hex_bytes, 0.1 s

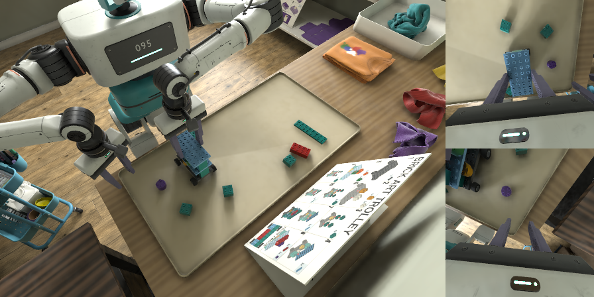R -334 667 336, 0 100 0, -51 0 -86, 48. L -129 628 414, 0 100 -1, -78 0 -62, 63. Base. Camera 761, -4 84 54, 100 5 0

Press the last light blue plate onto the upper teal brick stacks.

8008008008008008009F48058017E7800800800968800800800
